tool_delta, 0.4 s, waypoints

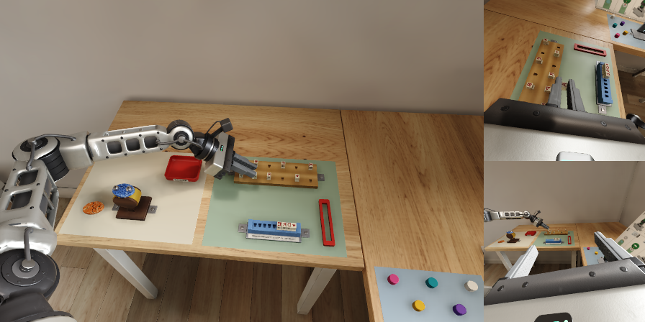R 145 426 -143, 5 7 100, 98 -18 -3, 110. L 6 626 469, 80 60 -7, -10 0 -100, 12. Camera 715, -2 78 62, 100 3 0

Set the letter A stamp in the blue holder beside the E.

R500500501 L523587531500500500488
